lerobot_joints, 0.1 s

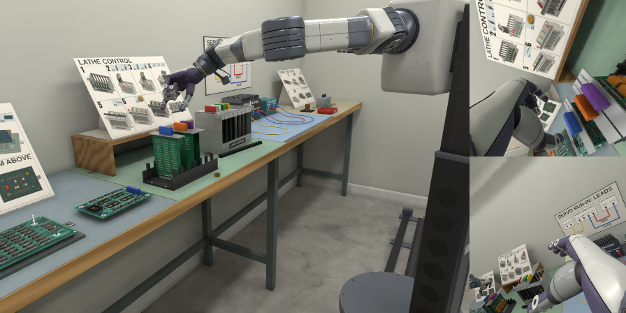R joints 124 89 -131 123 -164 -21 -43, 469 -205 1233, 2 97 -23, 95 5 32, 96, tips 15 -12 123, 21 106 124, 4 106 125, -13 107 122, -28 104 102. L joints 53 84 -59 95 33 -72 27, 494 666 1055, -23 62 -75, -94 -34 1, 43, tips 15 -7 124, 15 -86 125, 7 -43 74, -10 -40 66, -22 -39 59. Torso joints 767. Base. Camera -468 1159 1216, 76 -58 -29, -61 -79 -1
{"right_j1.pos": 123.8, "right_j2.pos": 88.6, "right_j3.pos": -131.3, "right_j4.pos": 122.7, "right_j5.pos": -164.2, "right_j6.pos": -21.2, "right_j7.pos": -43.2, "right_grip.pos": 100, "right_thumb_x.pos": 14.9, "right_thumb_y.pos": -12.1, "right_thumb_z.pos": 123.1, "right_index_x.pos": 21.1, "right_index_y.pos": 105.7, "right_index_z.pos": 124.2, "right_middle_x.pos": 3.9, "right_middle_y.pos": 106.3, "right_middle_z.pos": 125.3, "right_ring_x.pos": -12.5, "right_ring_y.pos": 106.7, "right_ring_z.pos": 121.6, "right_little_x.pos": -28.1, "right_little_y.pos": 104.4, "right_little_z.pos": 102.2, "left_j1.pos": 52.9, "left_j2.pos": 83.7, "left_j3.pos": -58.6, "left_j4.pos": 95.2, "left_j5.pos": 33.3, "left_j6.pos": -72.4, "left_j7.pos": 27.1, "left_grip.pos": 45, "left_thumb_x.pos": 14.8, "left_thumb_y.pos": -6.8, "left_thumb_z.pos": 124.0, "left_index_x.pos": 14.9, "left_index_y.pos": -86.1, "left_index_z.pos": 125.1, "left_middle_x.pos": 6.6, "left_middle_y.pos": -43.2, "left_middle_z.pos": 73.7, "left_ring_x.pos": -9.8, "left_ring_y.pos": -40.2, "left_ring_z.pos": 66.0, "left_little_x.pos": -21.5, "left_little_y.pos": -39.5, "left_little_z.pos": 59.2, "t1.pos": 766.7, "forward.pos": 0.0, "left.pos": 0.0, "turn_left.pos": 0.0}

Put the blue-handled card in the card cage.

{"right_j1.pos": 123.7, "right_j2.pos": 88.4, "right_j3.pos": -131.3, "right_j4.pos": 122.6, "right_j5.pos": -163.9, "right_j6.pos": -21.2, "right_j7.pos": -43.3, "right_grip.pos": 100, "right_thumb_x.pos": 14.9, "right_thumb_y.pos": -12.0, "right_thumb_z.pos": 123.1, "right_index_x.pos": 21.1, "right_index_y.pos": 105.6, "right_index_z.pos": 124.3, "right_middle_x.pos": 3.9, "right_middle_y.pos": 106.3, "right_middle_z.pos": 125.3, "right_ring_x.pos": -12.6, "right_ring_y.pos": 106.7, "right_ring_z.pos": 121.6, "right_little_x.pos": -28.1, "right_little_y.pos": 104.3, "right_little_z.pos": 102.2, "left_j1.pos": 49.0, "left_j2.pos": 87.1, "left_j3.pos": -60.4, "left_j4.pos": 92.8, "left_j5.pos": 33.7, "left_j6.pos": -64.2, "left_j7.pos": 29.4, "left_grip.pos": 45, "left_thumb_x.pos": 14.8, "left_thumb_y.pos": -6.9, "left_thumb_z.pos": 124.0, "left_index_x.pos": 15.0, "left_index_y.pos": -86.1, "left_index_z.pos": 125.1, "left_middle_x.pos": 6.6, "left_middle_y.pos": -43.2, "left_middle_z.pos": 73.7, "left_ring_x.pos": -9.8, "left_ring_y.pos": -40.1, "left_ring_z.pos": 65.9, "left_little_x.pos": -21.3, "left_little_y.pos": -39.5, "left_little_z.pos": 59.0, "t1.pos": 766.6, "forward.pos": 0.0, "left.pos": 0.0, "turn_left.pos": 0.0}
